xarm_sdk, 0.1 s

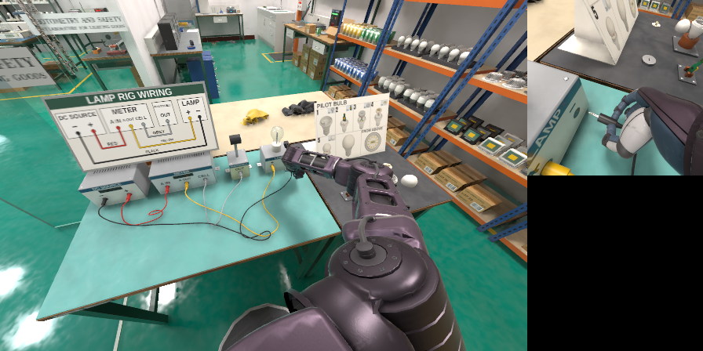R 512 -477 844, 53 9 -84, -39 -86 -34, 3, tips 17 27 90, 17 47 92, 5 39 52, -9 37 46, -19 35 43. Base. Camera 116 -49 1439, 56 -39 -74, -57 -82 0
arm.set_servo_cartesian([512.4, -476.5, 844.2, -158.1, -25.0, -33.8])
arm.set_gripper_position(32)
arm.move_thumb(16.8, 27.1, 89.9)
arm.move_index(17.2, 47.0, 91.9)
arm.move_middle(5.4, 38.6, 51.9)
arm.move_ring(-8.9, 36.5, 46.4)
arm.move_little(-19.0, 35.2, 42.7)
base.move(0.0, 0.0, 0.0)

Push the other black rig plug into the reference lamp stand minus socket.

arm.set_servo_cartesian([517.7, -477.0, 840.3, -158.6, -24.4, -31.6])
arm.set_gripper_position(0)
arm.move_thumb(17.3, 36.1, 85.7)
arm.move_index(17.5, 36.9, 85.6)
arm.move_middle(5.4, 38.6, 51.8)
arm.move_ring(-9.1, 36.6, 46.1)
arm.move_little(-18.6, 35.2, 42.9)
base.move(0.0, 0.1, 0.0)
